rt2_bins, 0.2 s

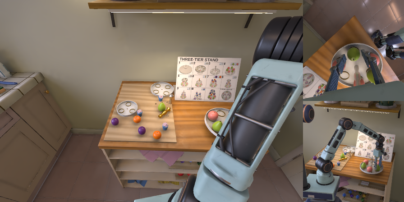R 327 -423 94, 0 0 -100, -82 57 0, 60. Base. Camera 3 122 621, 73 -11 -67, -15 -99 0

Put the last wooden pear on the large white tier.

0 131 131 149 128 128 128 145 128 128 128
